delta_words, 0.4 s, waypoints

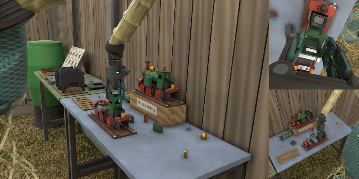R -86 318 1074, 1 100 0, -86 1 -51, 50. Base. Camera 484, 0 26 97, 100 -2 0

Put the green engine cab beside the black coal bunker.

R down 7 tipleft 1 close 11 B500500499
